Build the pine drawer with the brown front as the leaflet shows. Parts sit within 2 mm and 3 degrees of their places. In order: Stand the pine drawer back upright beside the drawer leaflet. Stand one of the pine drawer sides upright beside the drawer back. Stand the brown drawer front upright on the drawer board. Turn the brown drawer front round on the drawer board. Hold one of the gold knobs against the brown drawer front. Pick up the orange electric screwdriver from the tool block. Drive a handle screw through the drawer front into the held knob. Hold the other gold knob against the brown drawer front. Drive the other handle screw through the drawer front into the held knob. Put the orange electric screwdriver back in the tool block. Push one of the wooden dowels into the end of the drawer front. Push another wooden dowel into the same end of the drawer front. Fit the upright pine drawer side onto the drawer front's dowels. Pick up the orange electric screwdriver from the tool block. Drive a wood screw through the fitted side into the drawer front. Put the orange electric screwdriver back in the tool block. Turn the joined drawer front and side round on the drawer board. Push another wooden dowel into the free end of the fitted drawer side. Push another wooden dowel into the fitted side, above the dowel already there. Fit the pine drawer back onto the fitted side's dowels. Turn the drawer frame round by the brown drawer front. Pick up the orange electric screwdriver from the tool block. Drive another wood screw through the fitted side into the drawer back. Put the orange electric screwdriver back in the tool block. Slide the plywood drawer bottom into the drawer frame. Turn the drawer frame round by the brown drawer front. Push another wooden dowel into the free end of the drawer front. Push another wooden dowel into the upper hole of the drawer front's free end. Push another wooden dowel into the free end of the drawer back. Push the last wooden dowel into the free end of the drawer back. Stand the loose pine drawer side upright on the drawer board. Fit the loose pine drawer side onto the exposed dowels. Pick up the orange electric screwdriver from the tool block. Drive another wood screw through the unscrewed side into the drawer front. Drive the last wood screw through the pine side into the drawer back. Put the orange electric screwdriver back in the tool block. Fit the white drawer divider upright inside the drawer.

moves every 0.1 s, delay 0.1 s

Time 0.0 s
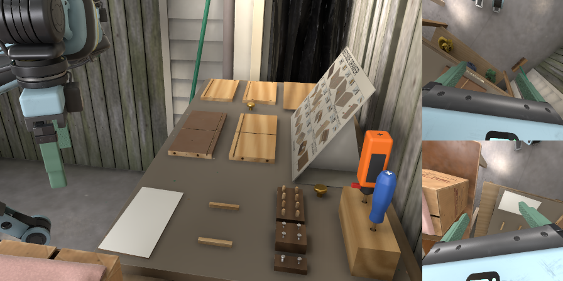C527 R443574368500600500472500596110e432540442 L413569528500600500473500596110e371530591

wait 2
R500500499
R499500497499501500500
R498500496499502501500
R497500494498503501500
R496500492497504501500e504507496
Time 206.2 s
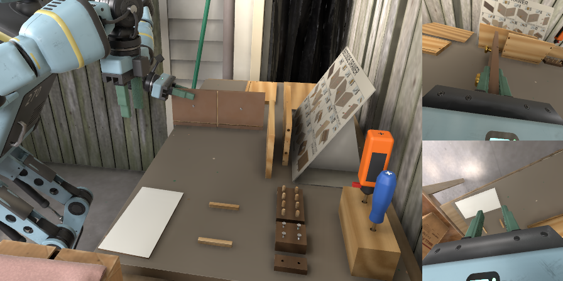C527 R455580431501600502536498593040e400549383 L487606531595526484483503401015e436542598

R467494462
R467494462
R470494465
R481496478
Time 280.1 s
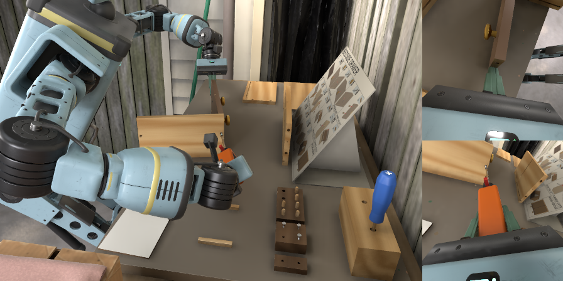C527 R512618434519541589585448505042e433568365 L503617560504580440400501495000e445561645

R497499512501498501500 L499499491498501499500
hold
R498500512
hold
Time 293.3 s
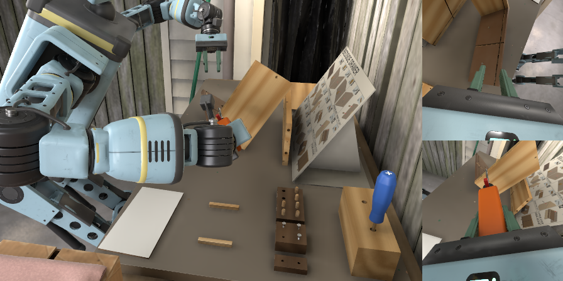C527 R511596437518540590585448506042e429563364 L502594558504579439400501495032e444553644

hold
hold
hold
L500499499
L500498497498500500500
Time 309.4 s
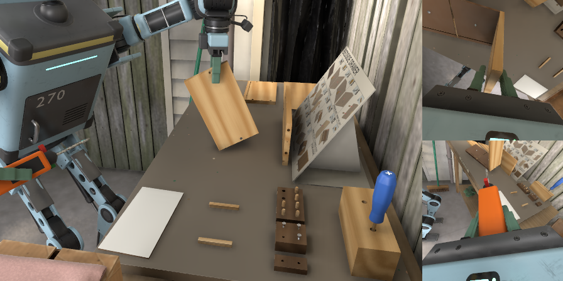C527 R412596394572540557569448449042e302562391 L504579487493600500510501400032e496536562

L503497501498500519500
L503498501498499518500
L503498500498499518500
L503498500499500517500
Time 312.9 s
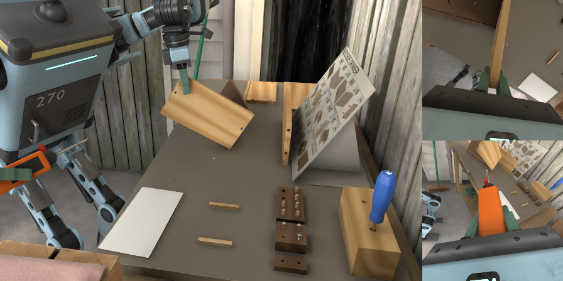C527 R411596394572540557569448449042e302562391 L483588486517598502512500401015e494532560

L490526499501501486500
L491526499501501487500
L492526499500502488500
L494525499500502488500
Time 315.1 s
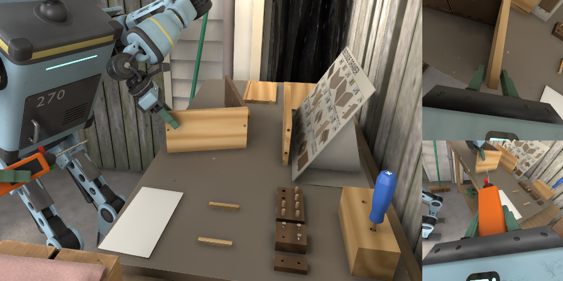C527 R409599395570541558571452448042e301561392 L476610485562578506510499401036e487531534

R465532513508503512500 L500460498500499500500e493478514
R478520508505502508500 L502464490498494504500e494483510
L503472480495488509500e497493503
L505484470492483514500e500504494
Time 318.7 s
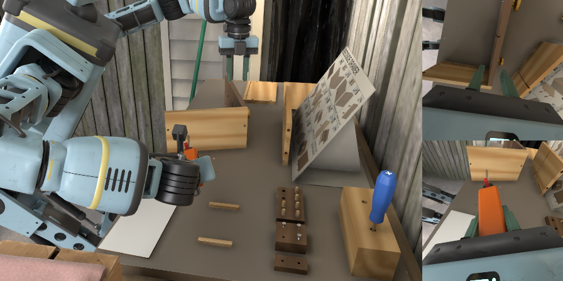C527 R490611424507546588595471508042e420556353 L521588517500600500600500508036e469538573

hold
hold
hold
hold
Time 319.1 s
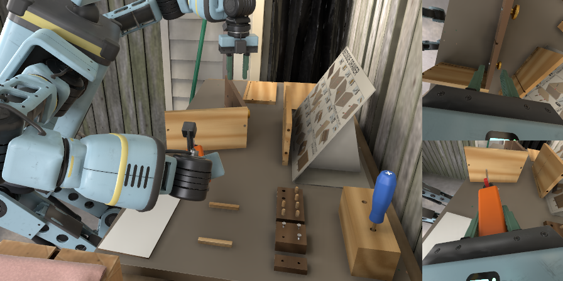C527 R493611426505546589595471510042e424555353 L521588520500600500599500511036e468538575

hold
R504477499 L501515500500499500506
R508455497 L501527500
R509446497 L500522501
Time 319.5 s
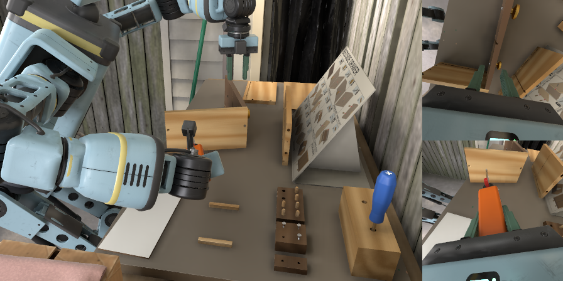C527 R493608426505546589595471510042e423555353 L521590519500600500599500511037e468539575

R510447497
R514447496
R519451494
R530464491
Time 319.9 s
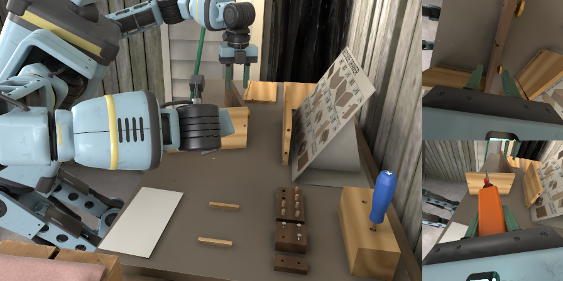C527 R498585424504547588595471511042e423553354 L521596519500600500599500512042e469542576

R541478488
R548492487
R549503487
R541522489
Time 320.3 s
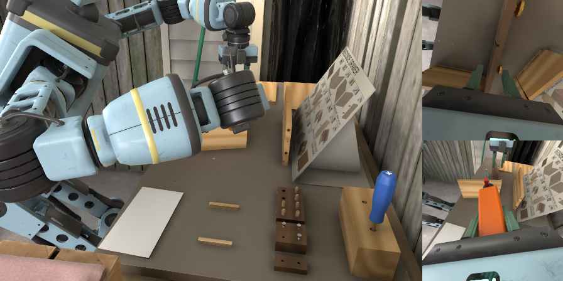C527 R514574419504546588595471511042e438564355 L521596519500600500599500512042e469541576

R530538493
R520549496
R514552500
R511552508e508515506
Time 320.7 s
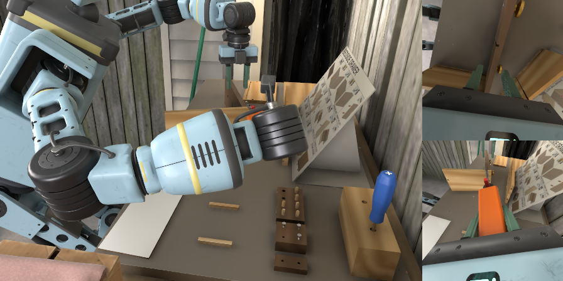C527 R528588415504546589595471511042e450575360 L521596519500600500599500512042e469541576

R508549517e508513506
R506541529e508515507
R504533539
R502526544
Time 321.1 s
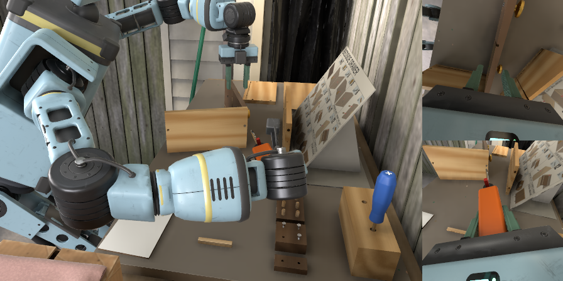C527 R532609422504546589595471511042e453582363 L521596519500600500599500512042e469542576

R500520544
R499511537
R498504528
R498499515
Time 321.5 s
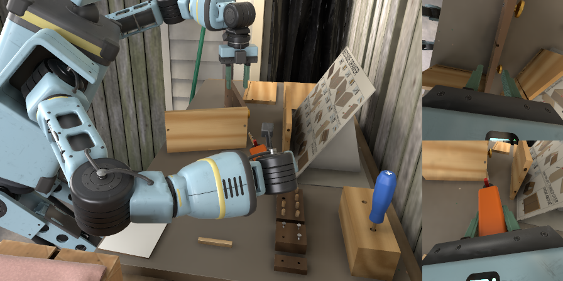C527 R532618440504546588595471511042e458588367 L521596520500600500599500512042e469542576

hold
R500499499
hold
hold
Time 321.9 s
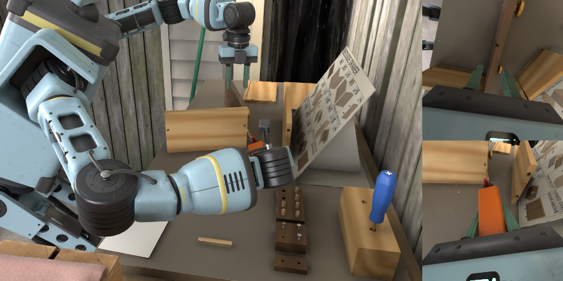C527 R532619444504546588595471511042e458589368 L521596519500600500599500512042e469542576

hold
L501509503
L502519505
L502526504e502509503
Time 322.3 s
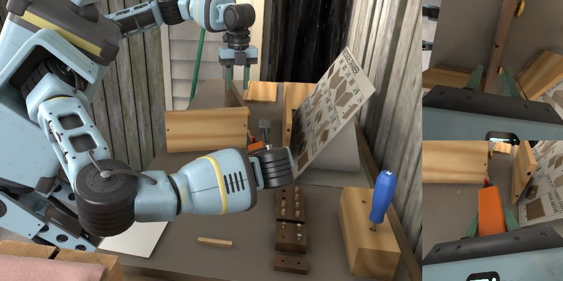C527 R532619444504546588595471511042e458589368 L521599520500600500599500512042e469542576

L501527501
L500528500
L500527500
L500522501
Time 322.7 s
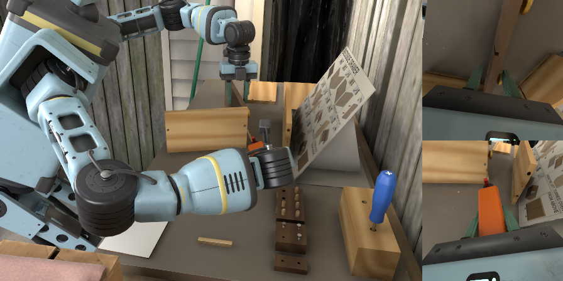C527 R532619444504546588595471511042e458589368 L522610521500600500599500512042e470547577

L500516500
L500508500
hold
hold
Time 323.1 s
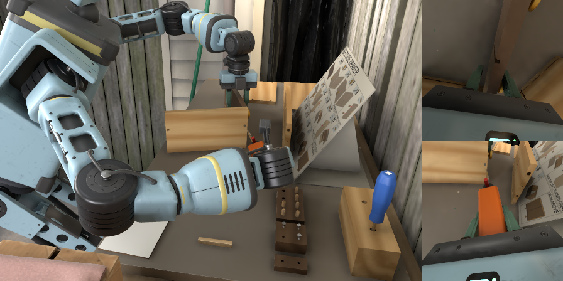C527 R532619444504546588595471511042e458589368 L522616521500600500599500512042e471551578

L500499500500501500460
L500500500500501500460
L500500500500500500460
hold
hold
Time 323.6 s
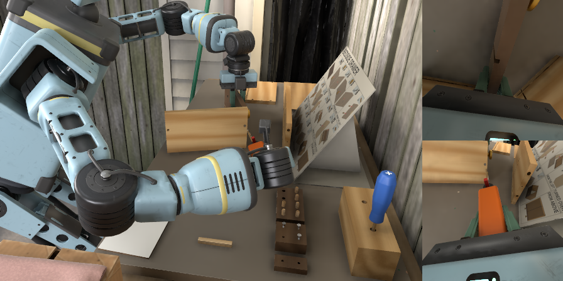C527 R532619444504546588595471511042e458589368 L522616521500600500599500511015e471551578

hold
hold
hold
R499499506501499500500
R498500511
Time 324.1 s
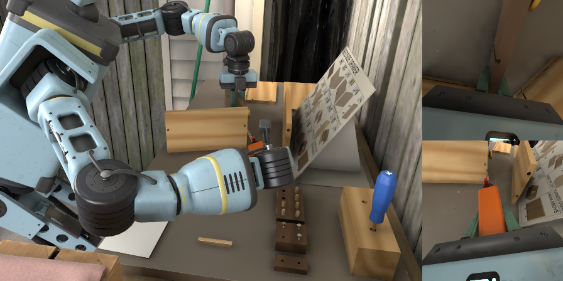C527 R532619444504546588595471511042e458589368 L522616521500600500599500511015e471551578

R499500511501499500500
R499499508
R499499506
R499499506
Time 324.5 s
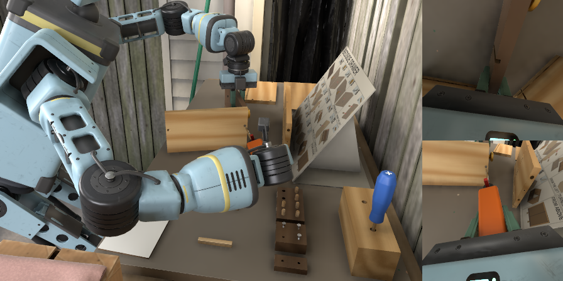C527 R532619448503546589595471512042e459590369 L522616521500600500599500511015e471551578

hold
hold
hold
hold
R500500501
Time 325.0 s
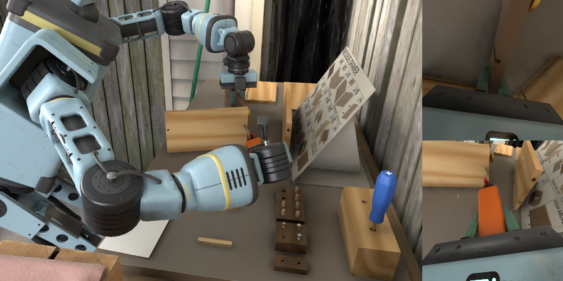C527 R531619449503546589595471512042e460590369 L522616521500600500599500511015e471551578

R500500502
R499500503
R499500504
hold
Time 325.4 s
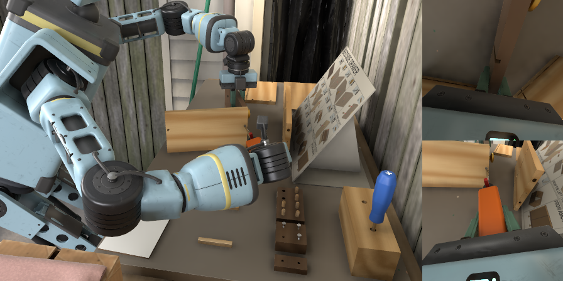C527 R531619450503546589595470512042e460591370 L522616521500600500599500511015e471551578

hold
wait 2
R500499501
R499499503 L500499498
R499499505501499500500 L500499497
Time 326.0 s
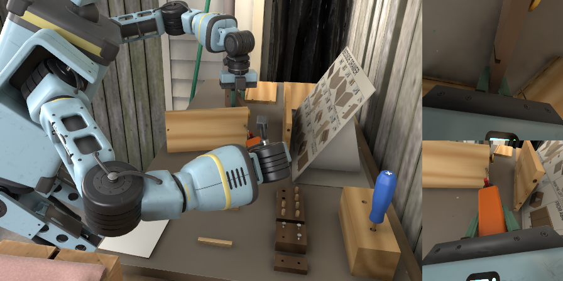C527 R531619451503545589595470512042e460591370 L522616521500600500599500511015e471551578

R498500507 L499499495499500500500
R497500509 L499499493
R496499510 L499499491498501499500
R496499512501499502500 L499499489
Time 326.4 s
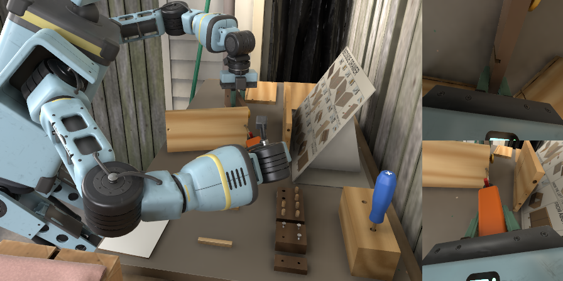C527 R531619451504545589594469511042e460591370 L522616521499600500599501511015e471552578

hold
hold
R496500512
hold
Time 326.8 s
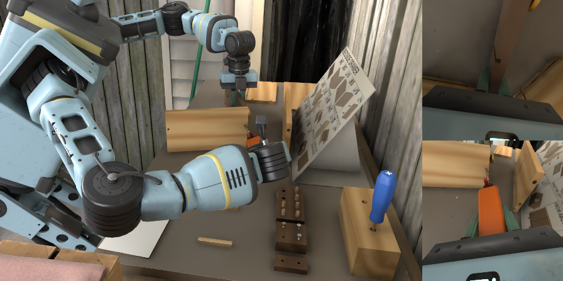C527 R531619451504545589594469511042e460591370 L522616521499600500599501511015e471552577

hold
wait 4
R496500514501498502500 L499499487
R495500515 L499499485497502499500
R494500516501498503500 L498499484
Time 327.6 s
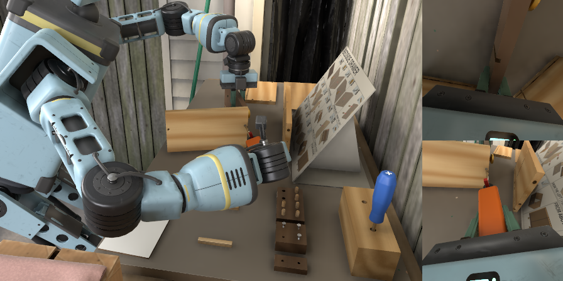C527 R531619451504545589594468511042e460591370 L522616521499600500599501511015e471552577

R494500516
hold
hold
hold
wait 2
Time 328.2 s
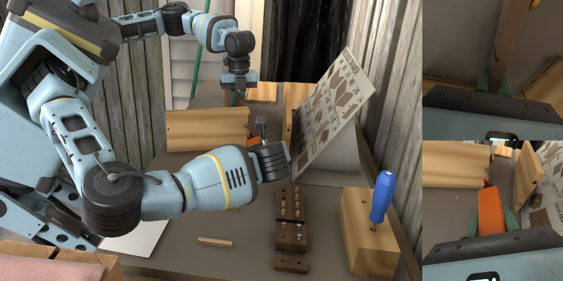C527 R531619451504545589594469511042e460591370 L522616521499600500599501511015e471552577

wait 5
R495500516
hold
hold
hold
hold
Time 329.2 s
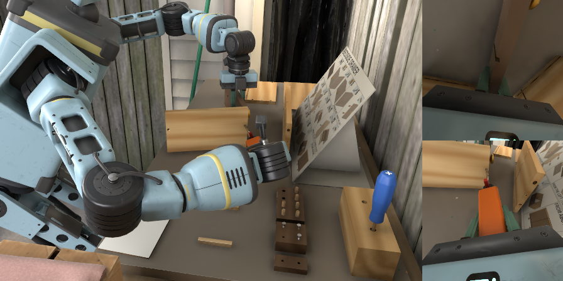C527 R531619452504545589594469512042e460591370 L522616520499600500599501511015e471552577

hold
hold
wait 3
R494500516
hold
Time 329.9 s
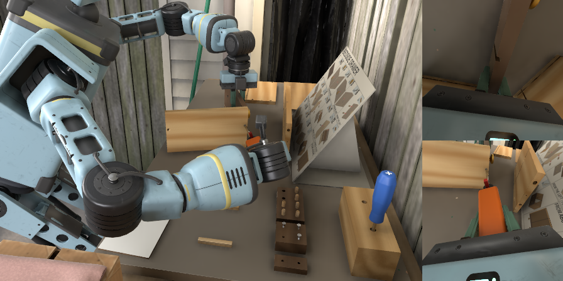C527 R531619452504545589594469512042e460591370 L522616520499600500599501511015e471552577

hold
R495500516
hold
hold
hold
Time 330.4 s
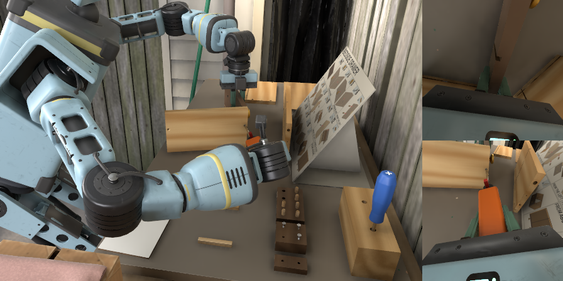C527 R531619452504545589594469512042e460591370 L522616520499600500599501511015e471552577

hold
hold
R495500516
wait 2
R495500516
hold
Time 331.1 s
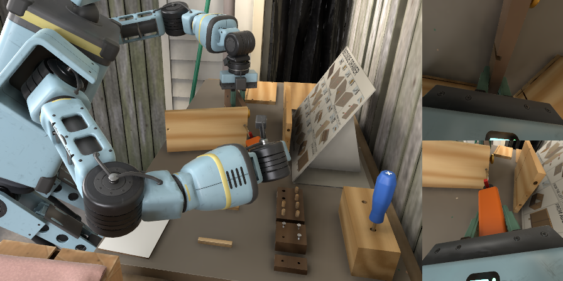C527 R531619452504545589594469512042e460591370 L522616520499600500599501511015e471552577

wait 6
R495500516
hold
hold
hold
hold
hold
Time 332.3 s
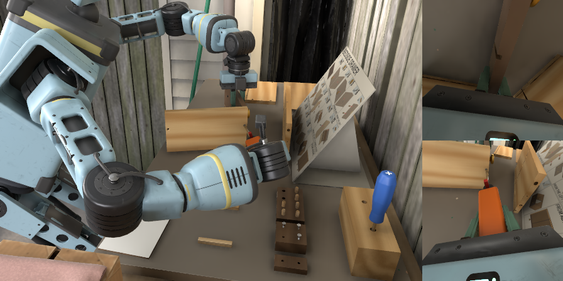C527 R531619452503545589594469512042e460591370 L522616520499600500599501511015e471552577

hold
hold
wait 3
R495500515
hold
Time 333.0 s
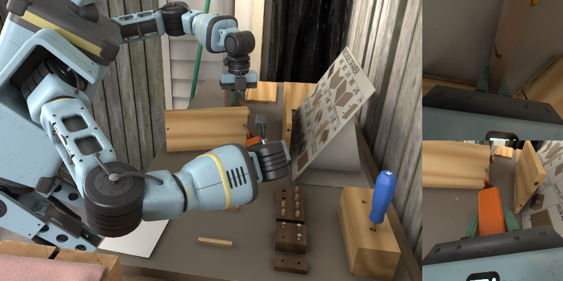C527 R531619453503545589594469512042e460591370 L522616520499600500599501511015e471552577

hold
R495500515
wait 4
R496499515
hold
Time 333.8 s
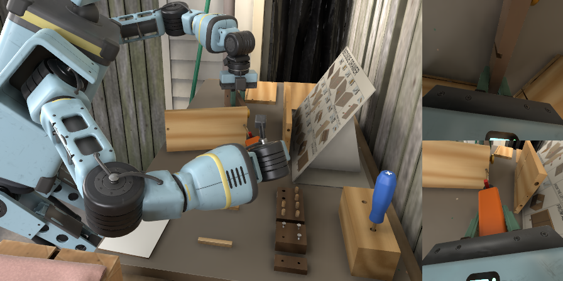C527 R531619453503545589594469512042e460591370 L522616520499600500599501511015e471552577

R495500516
hold
hold
hold
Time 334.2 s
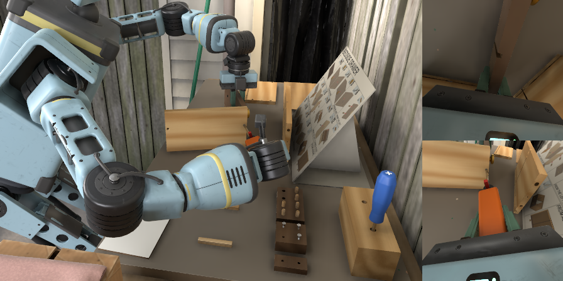C527 R531619453503545589594469512042e460591370 L522616520499600500599501511015e471552577

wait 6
R496500515
hold
hold
R495500516
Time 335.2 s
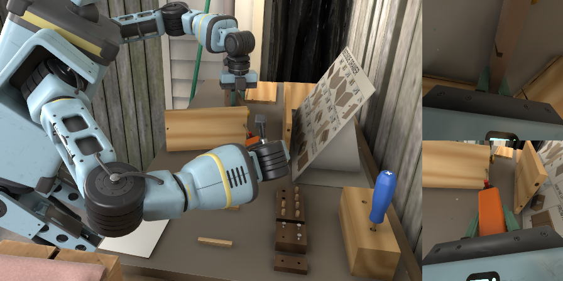C527 R531619453503545589594469512042e460592370 L522616520499600500599501511015e471552577

hold
hold
hold
hold
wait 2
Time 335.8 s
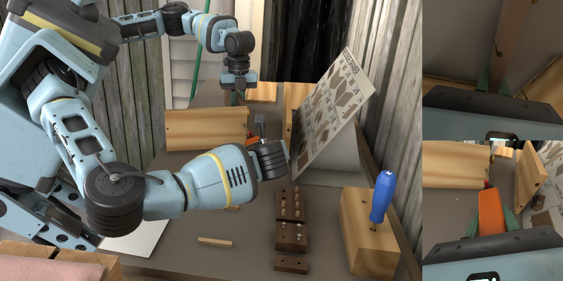C527 R531619453503545589594469512042e460592370 L522616520499600500599501511015e471552577

R495500516
hold
hold
hold
hold
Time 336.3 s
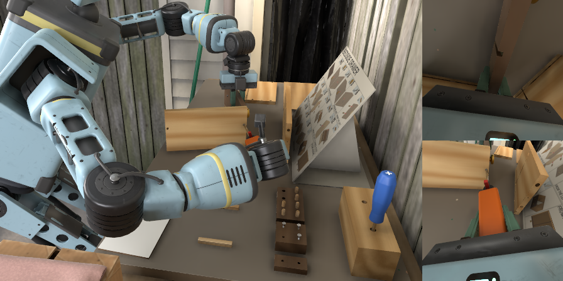C527 R531619454503545589594469512042e460592370 L522616520499600500599501511015e471552577

hold
hold
R496500516
hold
hold
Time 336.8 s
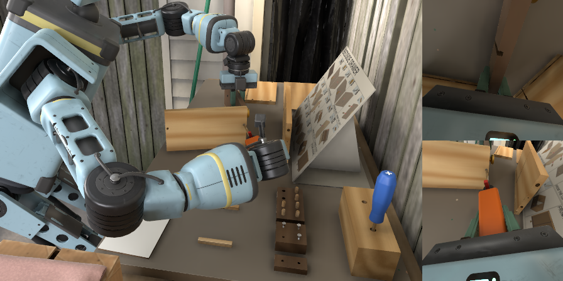C527 R531619454503545589594469512042e461592370 L522616520499600500599501511015e471552577

hold
hold
R495500516
hold
hold
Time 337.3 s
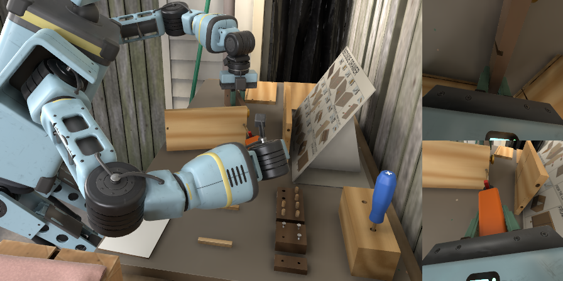C527 R531619454503545589594469512042e461592371 L522616520499600500599501511015e471552577

hold
R497499507501499502500
R499499499500500501500
R500499494
R501499491
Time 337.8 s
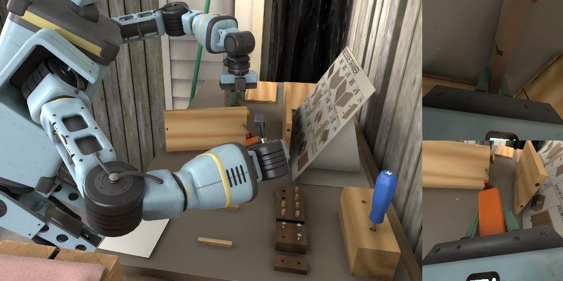C527 R531619453503545589594469512042e460591370 L522616518500600500599500510015e471552576

R502499489
R503499488e498493496
R501499492500501500500e497494496
hold
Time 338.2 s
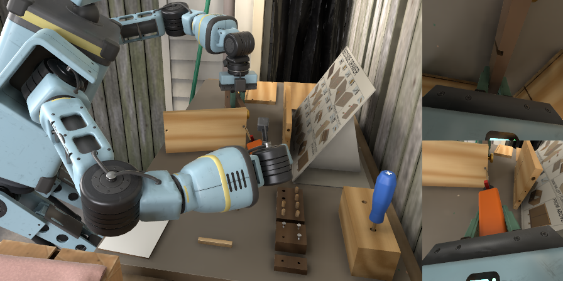C527 R531619448503545589595470512042e460590369 L522616517500600499600500510015e471552575

hold
hold
L501499506500499500500
L501499511501499500500e498497506
L501499511501499500500e498495505
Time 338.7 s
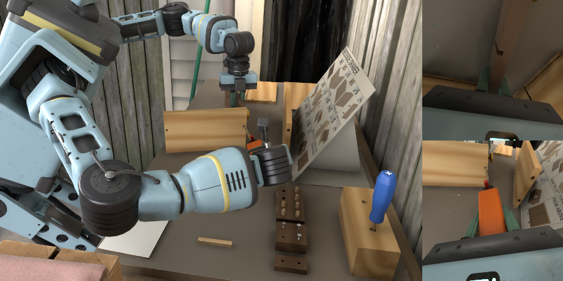C527 R531619448503545589595470512042e459590369 L522616518500600499599500511015e471552576

R500499500
hold
hold
hold
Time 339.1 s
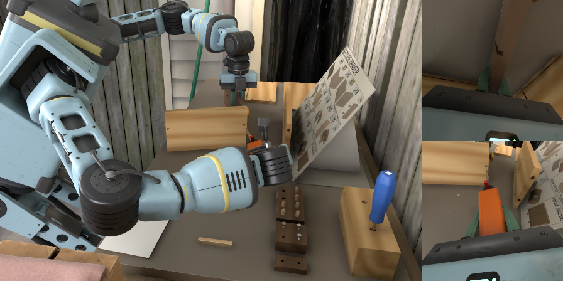C527 R531619448503545589595470512042e459590369 L522616520500600499599500511015e471551577

hold
hold
L499499499
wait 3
R508481496495496493500
R517464492490493485500
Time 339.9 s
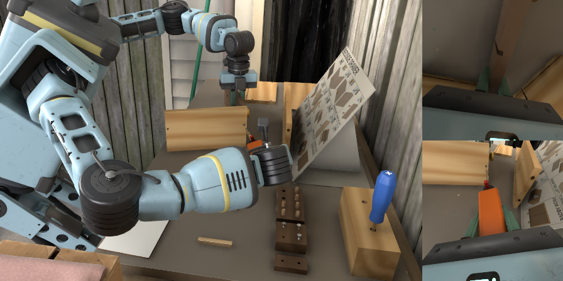C527 R531619448503545589595470512042e459590369 L522616520500600499599500511015e471551577

R522456490487491481500
R522460489487491482500
R522463489487491482500
R522469488487491483500
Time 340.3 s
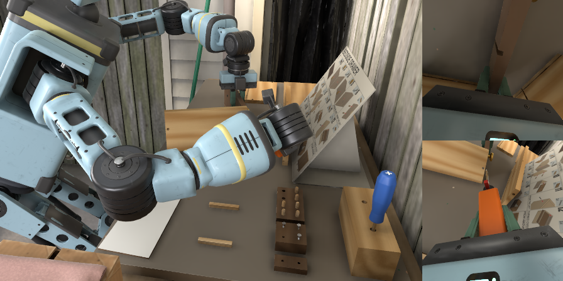C527 R540603444505559580583452530042e467584372 L522616520500600499599500511015e471551577

R522475487486491483500
R523481486485492483500
R523489485485492484500
R523494483484492485500
